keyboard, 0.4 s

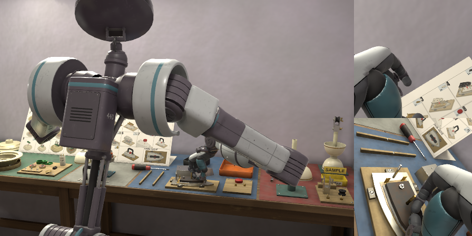R 99 642 1702, 0 100 -1, -53 1 85, 0, tips 24 45 133, 27 69 136, 8 54 88. L -215 334 2042, 9 93 35, -24 36 -90, 39, tips 22 -17 145, 22 -99 147, 9 -54 92. Base. Camera 677, 0 20 98, 100 0 0

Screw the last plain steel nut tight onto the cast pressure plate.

R> d1 f3 s1 e10 thumb 1 2 0 index 1 -2 0 middle 0 0 -5
